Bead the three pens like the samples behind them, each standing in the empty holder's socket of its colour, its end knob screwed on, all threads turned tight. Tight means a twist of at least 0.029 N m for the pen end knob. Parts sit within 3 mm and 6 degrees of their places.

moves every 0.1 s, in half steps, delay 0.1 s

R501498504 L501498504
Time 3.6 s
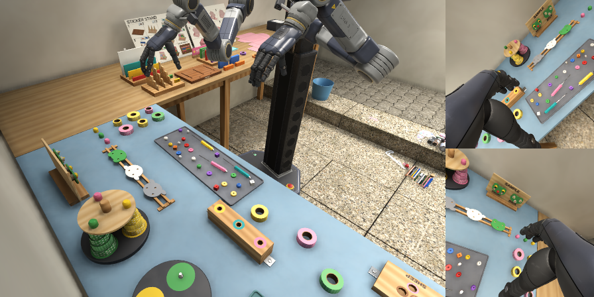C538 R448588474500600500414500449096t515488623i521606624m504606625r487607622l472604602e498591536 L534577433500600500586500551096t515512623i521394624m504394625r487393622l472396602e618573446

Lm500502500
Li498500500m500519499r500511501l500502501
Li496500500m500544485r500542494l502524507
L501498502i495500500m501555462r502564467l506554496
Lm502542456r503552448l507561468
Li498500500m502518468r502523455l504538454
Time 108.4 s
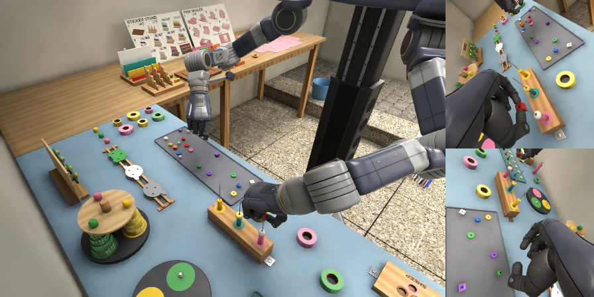C538 R486625426500600497505497400012t517528606i517567608m507543574r490540566l478539559e506593524 L522626343498600502569503427003t517466606i518441608m507456567r490459559l479459554e609583350

L503548501
L501546502
L501532502
L503514501
L503504501
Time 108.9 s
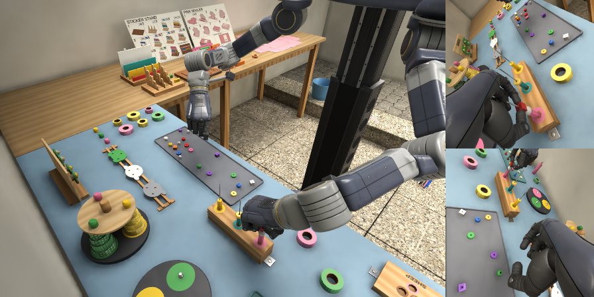C538 R486625426500600497505497400012t517528606i517567608m507543574r490540566l478539559e506593524 L522636343498600502569503427003t517466606i518441608m507456567r490459559l479459554e608587353

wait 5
L501498502
hold
hold
hold
Lt500499500i500501500
Lt500499500i500501500
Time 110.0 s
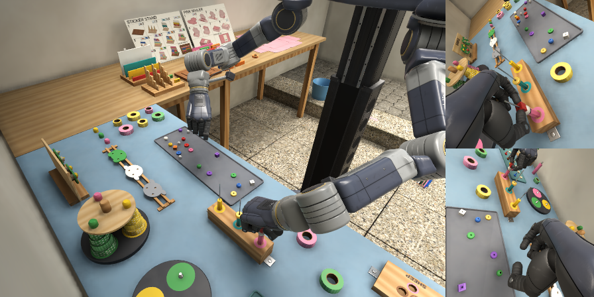C538 R486625426500600497505497400012t517528606i517567608m507543574r490540566l478539559e506593524 L522637343498600502569503427003t517466606i518441608m507456567r490459559l479459554e608587353

Lt500502500i500499500
Lt500504501i500497499
Lt500505501i500496499
Lt500506501i499493500m500500502r500500502l500501501
Lt500503500m500500504r500500503
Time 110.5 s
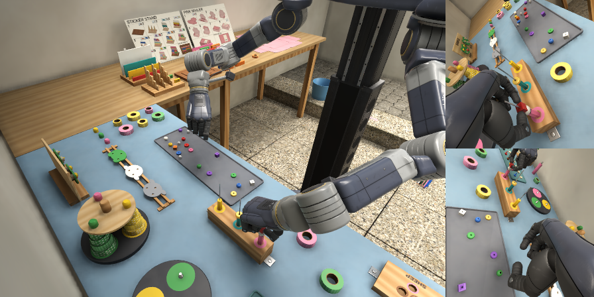C538 R486625426500600497505497400012t517528606i517567608m507543574r490540566l478539559e506593524 L522637343498600502569503427009t517471607i518437607m507456567r490459559l479459554e608587353

Lt500502499m500500505r499500503l500501502
Lm500500505r499500503
Ll500500502
Lr500500502
L503498501r500500502l500500502
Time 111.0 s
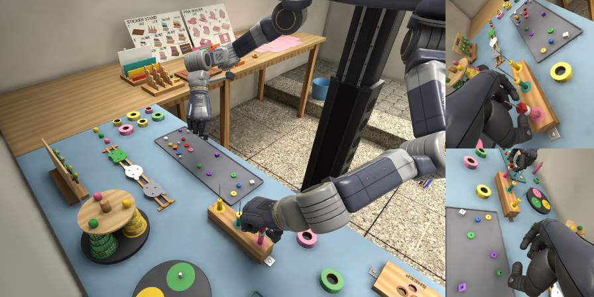C538 R486625426500600497505497400012t517528606i517567608m507543574r490540566l478539559e506593524 L522637343498600502569503427014t517474606i517433608m507457574r490459564l478460557e608587353

L503494501500496500500e504494494
L503486501500490500500l500500502
L503474501500480500500r500501501
L503466501500472500500l501500501
L503462501500468500500
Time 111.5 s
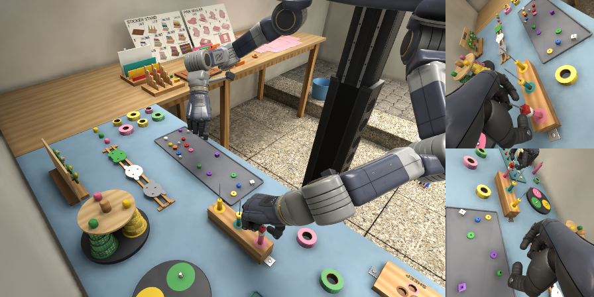C538 R486625426500600497505497400012t517528606i517567608m507543574r490540566l478539559e506594524 L522632343498600501578503438014t517474606i517433608m507457574r490460566l478460559e613587351

L503460501500466500500l501501501
L504460505501464502500
L505462511501464502500
L504466520500464500500e525500498
L505474528499464498500
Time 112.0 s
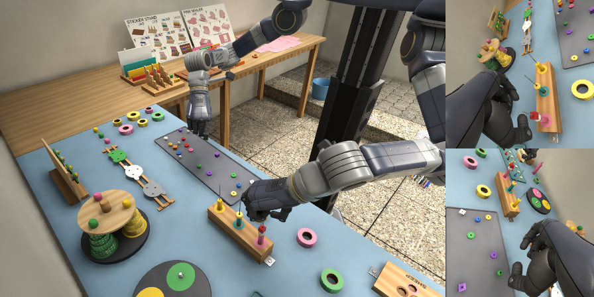C538 R486625426500600497505497400012t517528606i517567608m507543574r490540566l478539559e506593524 L523621345497600501595503468014t517474606i517433608m507457574r490460566l479461560e621588351

L506480534500466500500
L505482537500466500500
L503484538500464500500
L502488540502464499500
L502494540502464499500e495508504
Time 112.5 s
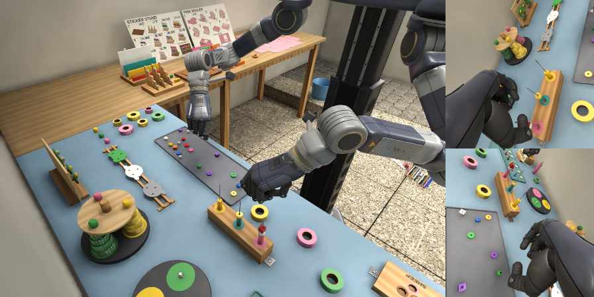C538 R486625426500600497505497400012t517528606i517567608m507543574r490540566l478539559e506593524 L523617355497600500600503501014t517474606i517433608m507457574r490460566l479461560e624592353

L500498541500464500500e490508506
L495508550500472500500e481514512
L487522566500484500500e473520518
L479542574500492500500e471526523
L473562570e473528529
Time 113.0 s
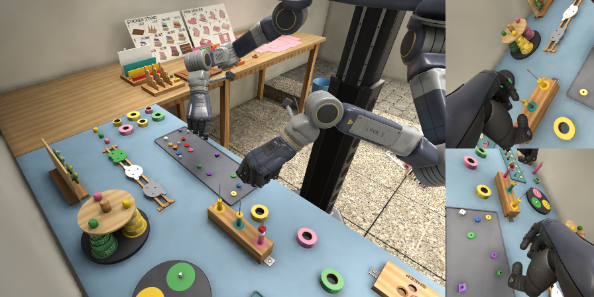C538 R486625426500600497505497400012t517528606i517567608m507543574r490540566l478539559e506593524 L520622370497600499597503523014t517474606i517433608m507457574r490460566l479461560e619596357

L470572563e474530531
L470576558e473530533
L470576558e473526533
L469574556e473522533
L475564549e476518530
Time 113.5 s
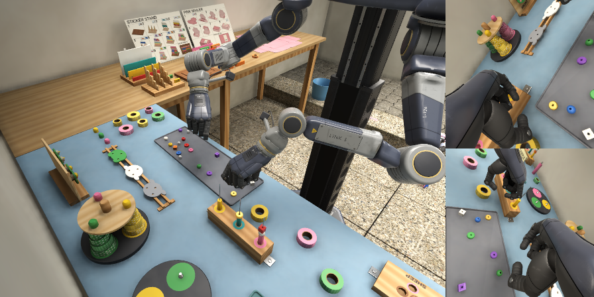C538 R486625426500600497505497400012t517528606i517567608m507543574r490540566l478539559e506593524 L511643387498600499597502523014t517474606i517433608m507457574r490460566l479461560e611604366

L484546535e483514520
L491528519
L497510508
hold
hold
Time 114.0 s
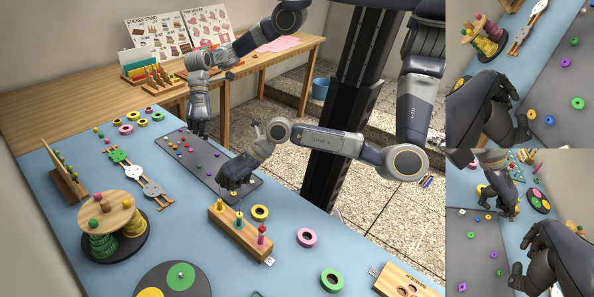C538 R486625426500600497505497400012t517528606i517567608m507543574r490540566l478539559e506593524 L508650392498600499597502523014t517474606i517433608m507457574r490460566l479461560e608606369

hold
L504522498
L506542498
L506544498501500502500
L504536500
L503520501
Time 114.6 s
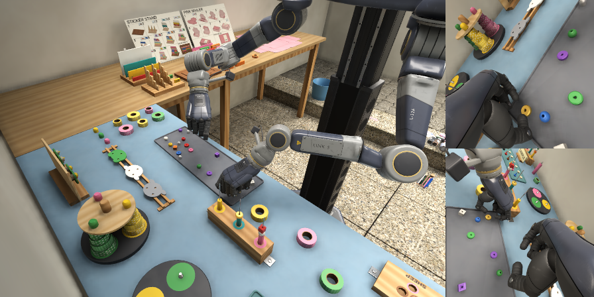C538 R486625426500600497505497400012t517528606i517567608m507543574r490540566l478539559e506593524 L509659392497600500597503523014t517474606i517433608m507457574r490460566l479461560e611609372

hold
hold
Lt500496500i500504500
Lt500495500i500505500
hold
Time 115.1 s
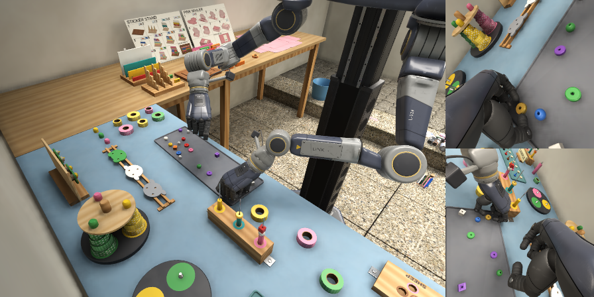C538 R486625426500600497505497400012t517528606i517567608m507543574r490540566l478539559e506593524 L509660392497600500597503523010t517471606i518436608m507457574r490460566l479461560e611609372

Lt500497500i501505500
Li501505500
Lt500498500i501505500
Lt500501499i500501499l500500499
Lt500498498i500503498m500500498r500500497l500500498
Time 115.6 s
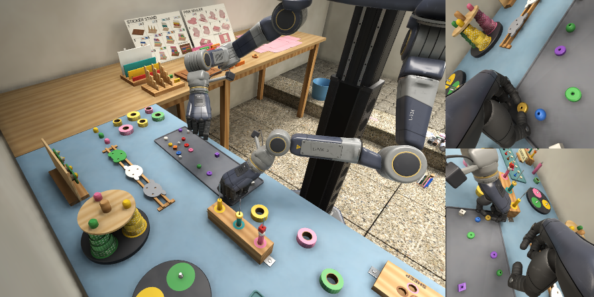C538 R486625426500600497505497400012t517528606i517567608m507543574r490540566l478539559e506593524 L508660392497600500597503523006t517469607i518440608m507457574r490460566l479461560e611609372

Lm500500497l501500497
L503492501t501497499m500500497r500500497
L504480498i501504499m500500497r500500497l501500497
L506460493t500498499m500500497r500500497e499486481
L511442485i501504498m500500497l500499498
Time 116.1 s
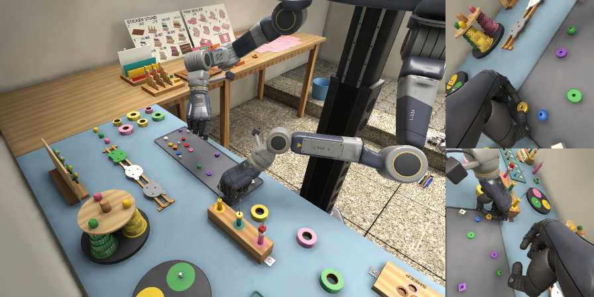C538 R486625426500600497505497400012t517528606i517567608m507543574r490540566l478539559e506594524 L509656391497600500597503523005t518468607i518440609m507456569r490460561l479461556e611608370

L522428465
L533422445m500499498r500499499l500499499
L538420436
L540422435e531468461
L537424433r500499499l500499499e529462460
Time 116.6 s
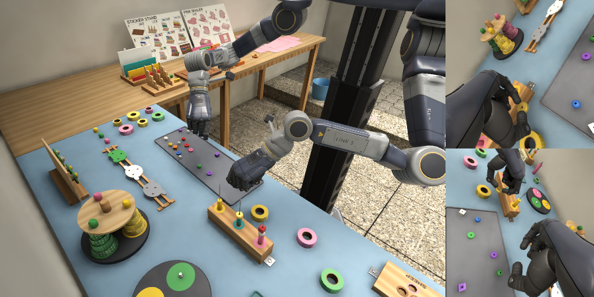C538 R486625426500600497505497400012t517528606i517567608m507543574r490540566l478539559e506593524 L517635377497600500597503523006t518468607i518440608m507455566r490459560l479460554e618602361

L534428427
L529440420
L523454410
L515474401
L508490401e510472478
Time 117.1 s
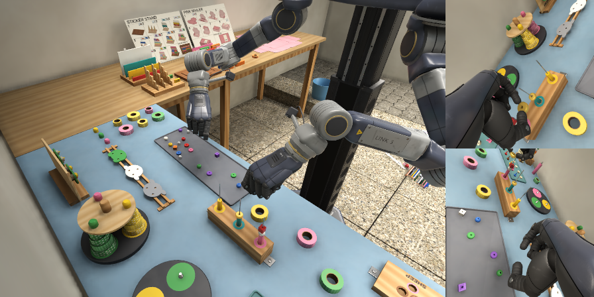C538 R486625426500600497505497400012t517528606i517567608m507543574r490540566l478539559e506593524 L524620353497600500597503523006t518468607i518440608m507455566r490459559l478459553e626593354

L502500423
L500506448
L500504474
hold
hold
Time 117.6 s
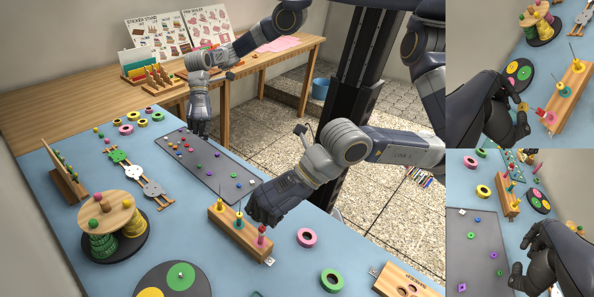C538 R486625426500600497505497400012t517528606i517567608m507543574r490540566l478539559e506593524 L524621340497600500597503523006t518468607i518440608m507455566r490459559l478459553e626590352

hold
hold
L501500502
hold
L501500502
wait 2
L500502506
L500506511
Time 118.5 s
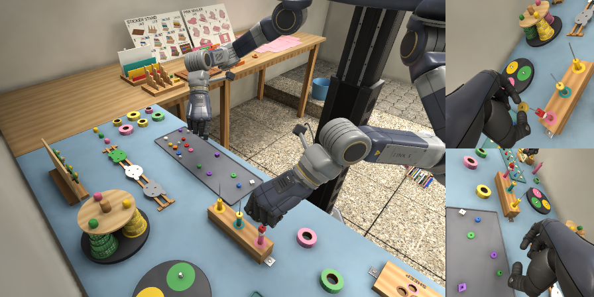C538 R486625426500600497505497400012t517528606i517567608m507543574r490540566l478539559e506593524 L523621340497600500597503523006t518468607i518440608m507455566r490459559l478459553e626591352

L499508509
L501508502
L502506499
L503506501
L503506501
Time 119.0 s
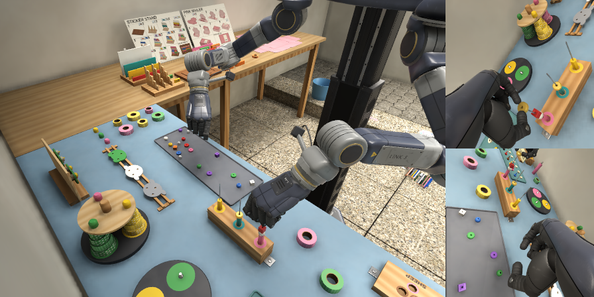C538 R486625426500600497505497400012t517528606i517567608m507543574r490540566l478539559e506593524 L523624342497600500597503523006t518468607i518440608m507455566r490459559l478459553e626592353

L503508501
L501524502
L501538502
L501538502
L503530501
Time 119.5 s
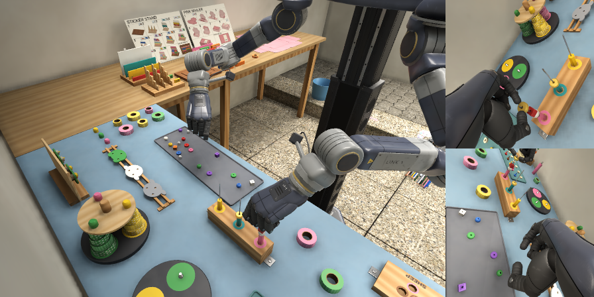C538 R486625426500600497505497400012t517528606i517567608m507543574r490540566l478539559e506593524 L523630342497600500597503523006t518468607i518440608m507455566r490459559l478459553e627595355

L503516501
hold
hold
hold
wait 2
L502498499
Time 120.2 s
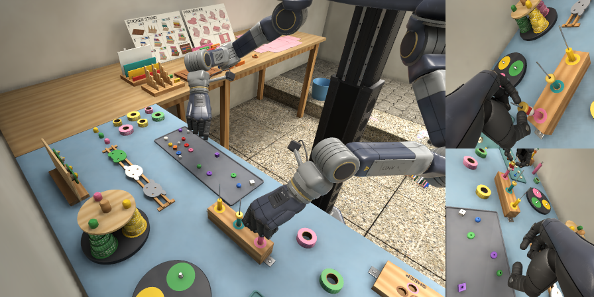C538 R486625426500600497505497400012t517528606i517567608m507543574r490540566l478539559e506593524 L523633342497600500597503523006t518468607i518440608m507455566r490459559l478459553e627596356

hold
hold
hold
hold
R491508519501506502500 Lt499499499i500502499
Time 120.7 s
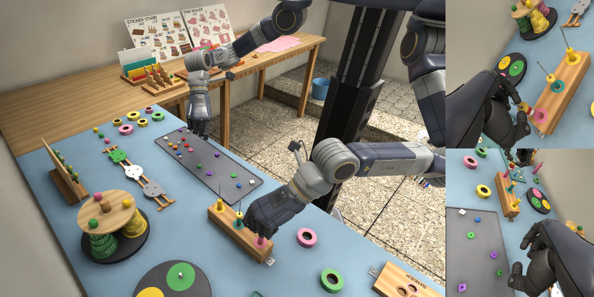C538 R486625426500600497505497400012t517528606i517567608m507543574r490540566l478539559e506593524 L523633342497600500597503523006t518468607i518440608m507455566r490459559l478459553e627596356

R478516542501512502500 Lt500500499i500501500
R469524565500518500500 Lt500502500i500498500
R458532581500524500500 L502496504t500504501i500497500
R454536587500526500500e556514541 L501486502500502500500t500505501i500494500
R454536587500526500500e554510536 L502472499500504500500t500503500i499495500m500501504r500501503l500501502
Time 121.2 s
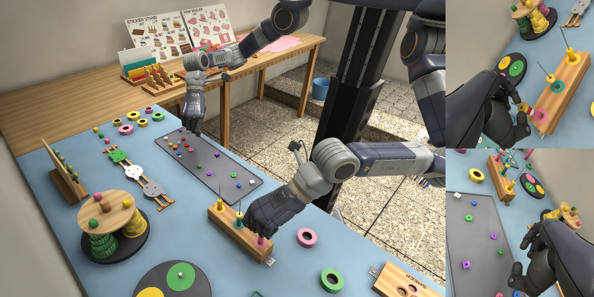C538 R477632441499600497489497401012t517528606i517567608m507543574r490540566l478539559e519598534 L523633342497600500597503523010t518471607i518438608m507455566r490459559l478459553e627596356

R456536586500526500500e551510528 L505452496500508500500m500501505r500501505l500501504
R456536586500526500500e547510524 L509434490500510500500m500500506
R454536587500526500500e540510518 L522432469500512500500m500500504r500500504
R455536588500526500500e536508513 L539442449500514500500l500500502
R456534586501526502500e530506509 L563462448500514500500
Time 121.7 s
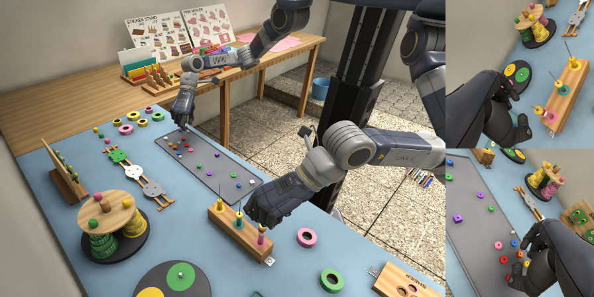C538 R464643466499600497464497407012t517528606i517567608m507543574r490540566l478539559e532601541 L526618337497600500599503514013t518473607i517433608m507456573r490460565l478460557e629588350

R460532580503526501500e522504506 L580484458500514500500m500500501
R468526563503520501500e512502504 L589506475500514500500
R479516543500512500500 L594522491500514500500l501501501
R490508522500506500500 L595530499500514500500e568524532
L595530499501514497500
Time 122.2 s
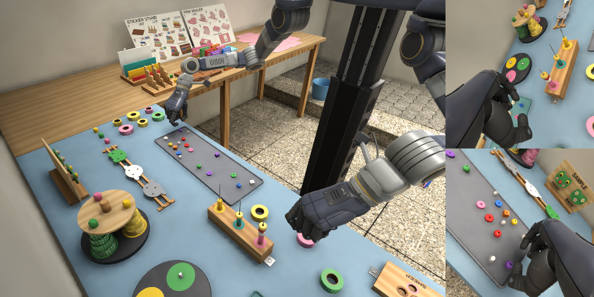C538 R455650483499600497448497415012t517528606i517567608m507543574r490540566l478539559e536602541 L549618329496600500600504500013t518473607i517433608m507456574r490460566l479461559e647592356

L592530498501514497500
L587528500500514500500
L567522500500510500500
R501498502 L546514500502506499500
L522506501
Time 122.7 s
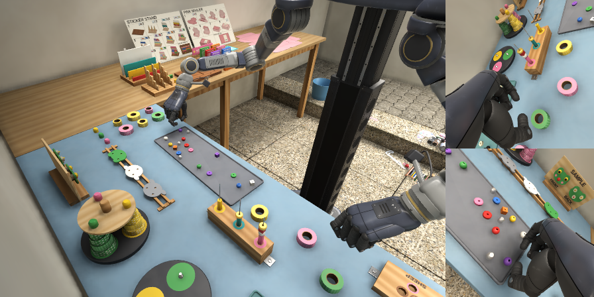C538 R455650483499600498448497415012t517528606i517567608m507543574r490540566l478539559e536602542 L571625328497600500599503489013t518473607i517433608m507456574r490460566l479461559e659597366

L506502500
hold
hold
R503522501
R503544501
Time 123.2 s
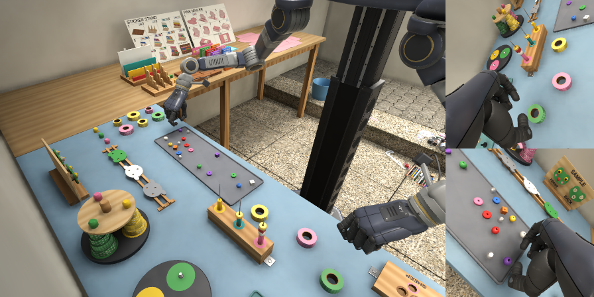C538 R455651483498600498448497415012t517528606i517567608m507543574r490540566l478539559e536602541 L573626328497600501599503489013t518473607i517433608m507456574r490460566l479461559e659597366

R502546499498502501500 L501498502
R502536499
R503520501500500500500
hold
hold
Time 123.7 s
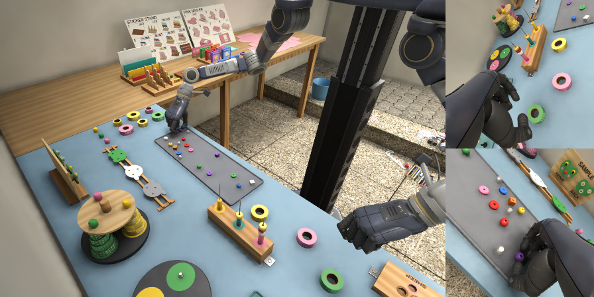C538 R455660483499600498447497415012t517528606i517567608m507543574r490540566l478539559e537605538 L573626328497600501599503489013t518473607i517433608m507456574r490460566l479461559e659597366

hold
hold
R501500502
R499500503
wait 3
Rt500505500i500495500
hold
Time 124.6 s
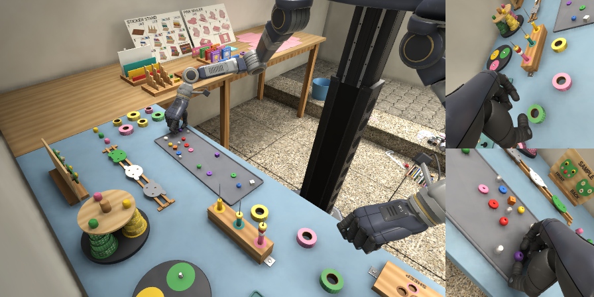C538 R455660483499600498447497415011t517528606i517566608m507543574r490540566l478539559e537605538 L573626328497600501599503489013t518473607i517433608m507456574r490460566l479461559e659597366

Ri501495500
Ri501494500
hold
Ri500499499
Rt500500499i500498498m500500499r500500499
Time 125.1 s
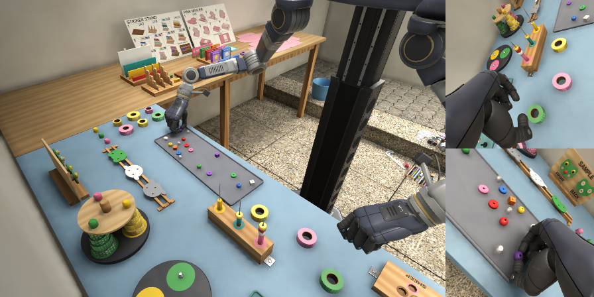C538 R455660483499600497447497415004t517532607i518559609m507543574r490540566l478539559e537605538 L573626328497600501599503489013t518473607i517433608m507456574r490460566l479461559e659597366

Rm500500497r500500497l500500498
R503494501t501502499i501496499l501500497
R503486501t501503499m500500497r500500497
R503474497m500500497r500500497l501501498e496490510
R506460489m500500497r500500497l500500498e495486513
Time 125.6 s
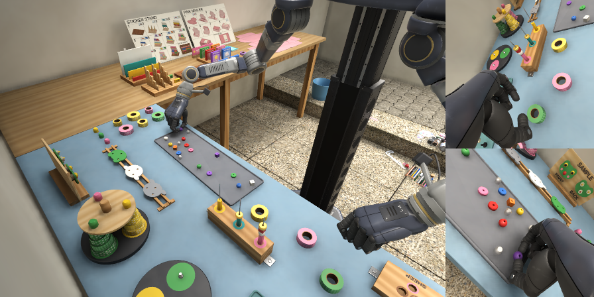C538 R455657483498600498447497415003t518532606i519559608m507543570r490540562l479540556e537604539 L573626328497600501599503489013t518473607i517433608m507456574r490460566l479461559e659597366

R517456467m500500497r500501498l500501498
R533460439m500500497r500501498
R542466419
R543468412
R544470410
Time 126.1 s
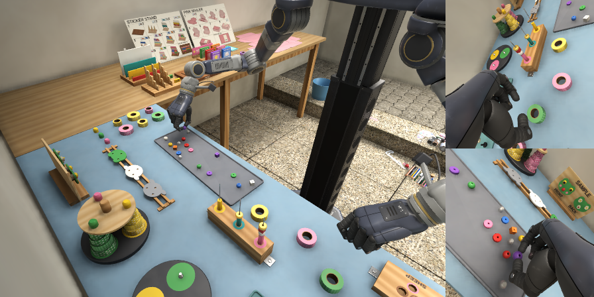C538 R463647465498600498447497415003t518533606i519559608m507543566r490541560l479541554e536605537 L573626328497600501599503489013t518473607i517433608m507456574r490460566l479461559e659597366

R544470410e477508475
R543470412e469506472
R543470412e466508465
R543470410
R545470412
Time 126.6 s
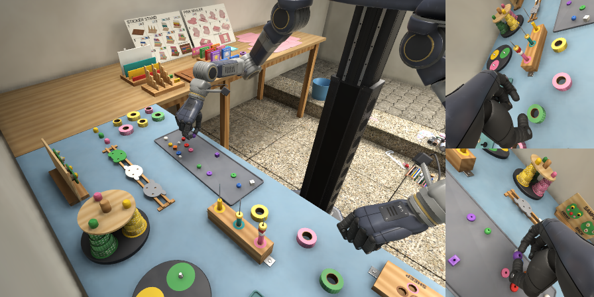C538 R475639440499600498447497415003t518533606i519559608m507543566r490541560l479541554e527608528 L573626328497600501599503489013t518473607i517433608m507456574r490460566l479461559e659597366

R545470412
R543468412
R543468412e445492436
R543470412e443486433
R543470412e447482425
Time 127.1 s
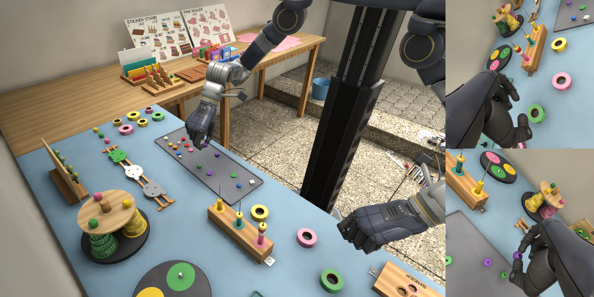C538 R487630415498600498447497415003t518533606i519559608m507543566r490541560l479541554e513607511 L573626328497600501599503489013t518473607i517433608m507456574r490460566l479461559e659597366

R545470412e453480418
R545472412e459476413
R545476412e466474410
R544478410e476472406
R544482410e484470405
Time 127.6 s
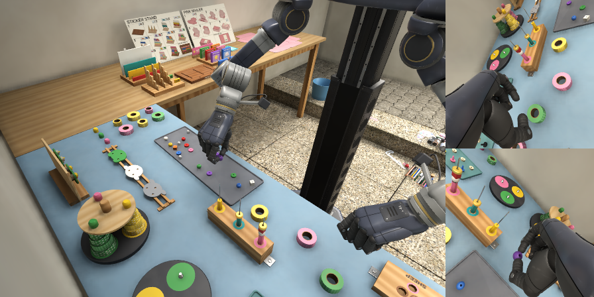C538 R499623389499600498447498415003t518533606i519559608m507543566r490541560l479541554e503600486 L573626328497600501599503489013t518473607i517433608m507456574r490460566l479461559e659597366

R546486409e495470406
R546488409e504470407
R546492409e511468408
R544496410e519468412
R545498412e527466415
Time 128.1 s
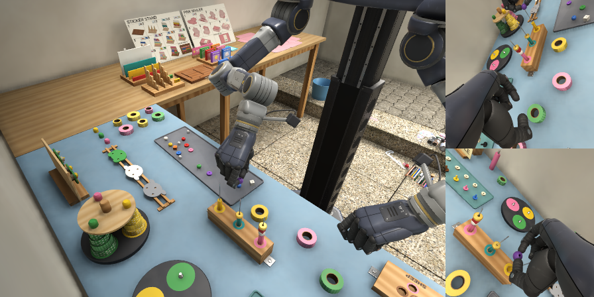C538 R512621363499600498447498415003t518533606i519559608m507543566r490541560l479541554e505590460 L573626328497600501599503489013t518473607i517433608m507456574r490460566l479461559e659597366

R543498412
R538498425
R528498447
R514498470
R505498491
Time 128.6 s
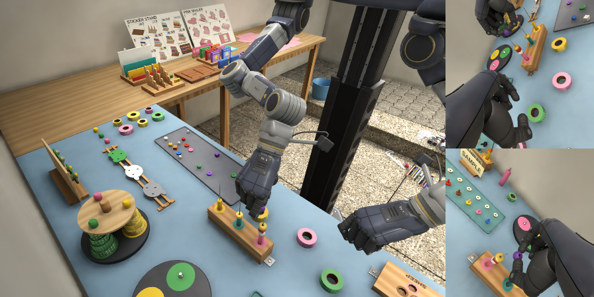C538 R521621345498600498447498415003t518533606i519559608m507543566r490541560l479541554e513583443 L573626328497600501599503489013t518473607i517433608m507456574r490460566l479461559e659597366

hold
hold
hold
hold
Rt498502498m500501500l500500499
R497500503
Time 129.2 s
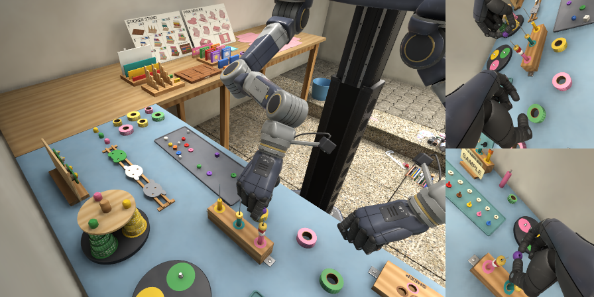C538 R521621344498600498447497415003t518533606i519559608m507544566r490541559l479541554e513584443 L573626328497600501599503489013t518473607i517433608m507456574r490460566l479461559e659597366

hold
hold
hold
R509500501
R514504496
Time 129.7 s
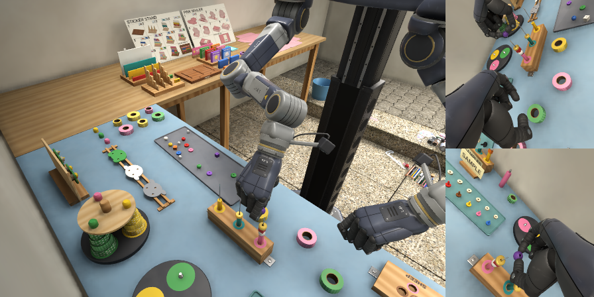C538 R521621344498600498447497415004t517533606i519559608m507544566r490541559l478540553e513584443 L573626328497600501599503489013t518473607i517433608m507456574r490460566l479461559e659597366

R510508498
R504508500
R502506504
R500506504
R499506503
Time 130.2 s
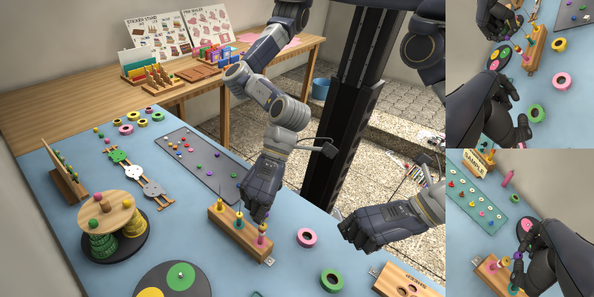C538 R522624344498600498447497415004t517533606i519559608m507544566r490541559l478540553e514584443 L573626328497600501599503489013t518473607i517433608m507456574r490460566l479461559e659597366

R499508503
R502518504
R502530504
R500530504
R499522503t501502498
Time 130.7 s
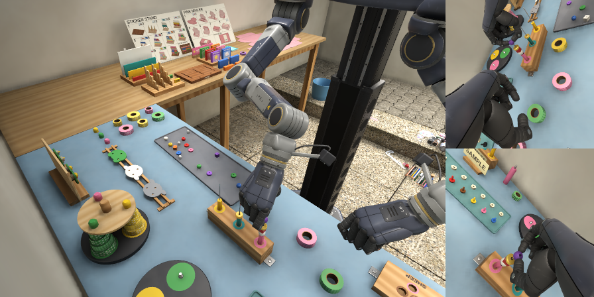C538 R522630344498600498447497415004t517533606i519559608m507544566r490541559l478540553e515587444 L573626328497600501599503489013t518473607i517433608m507456574r490460566l479461559e659597366

R499512503
R502502504
hold
hold
Rt499501499i500497499
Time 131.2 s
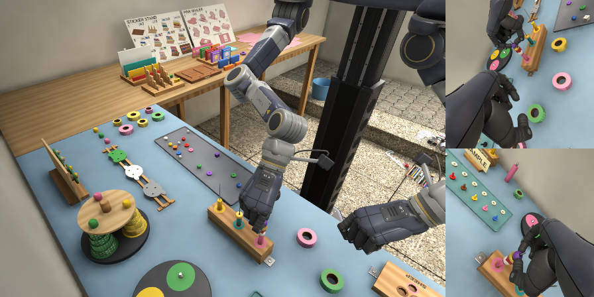C538 R522631344498600498447497415004t518533606i519559608m507544566r490541559l478540553e516588444 L573626328497600501599503489013t518473607i517433608m507456574r490460566l479461559e659597366

Rt500501500i500499500
Rt500499500i500501500
Rt500498500i500502500
Rt500496501i500504500
Rt500495500i500505500
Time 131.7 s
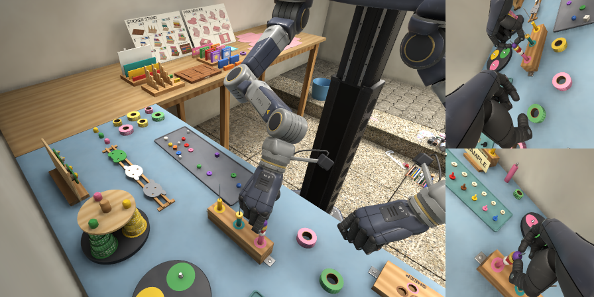C538 R522631344498600498447497415007t518531606i518561609m507544566r490541559l478540553e516588444 L573626328497600501599503489013t518473607i517433608m507456574r490460566l479461559e659597366

Rt500495500i499507499m500499504r500500502l500499502
Ri499505499m500499505r500500503l501498503
Rt499499500m500500506r500500504l501498503
Rl501499503
Rm500500503l500500502
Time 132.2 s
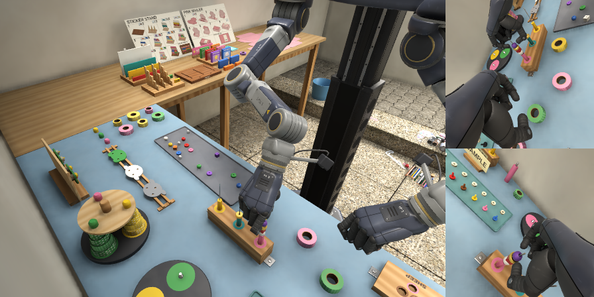C538 R522631344498600498447497415014t517526606i517568608m507544573r490541563l479538557e516588444 L573626328497600501599503489013t518473607i517433608m507456574r490460566l479461559e659597366

Rr500500502
R499496503l500500501
R499484503l500500501e494488496
R501468502r500499501
R502446504l500501501
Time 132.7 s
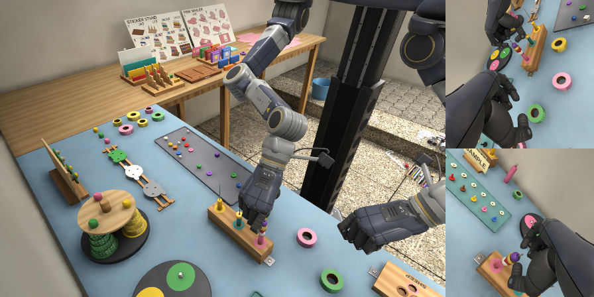C538 R522628344498600498447497415014t517526606i517568608m507543574r491541565l479538559e515586443 L573626328497600501599503489013t518473607i517433608m507456574r490460566l479461559e659597366

R499432507
R489448526
R479472548499498498500
R464490574499496498500e458520561
R456496590500494500500
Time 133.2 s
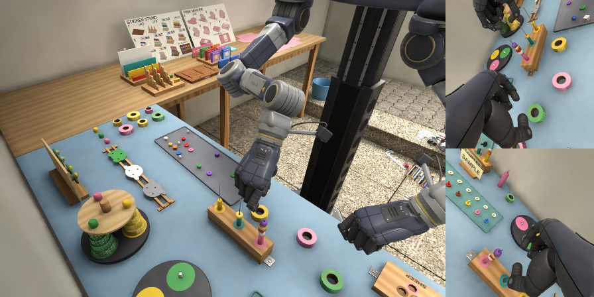C538 R517617353499600497448497414014t517526606i517568608m507543574r491540566l479539559e508586451 L573626328497600501599503489013t518473607i517433608m507456574r490460566l479461559e659597366

R452500598
R452500598502496499500
R454500597502494499500e477528590
R454502597500494500500e483524594
R452502598502496499500
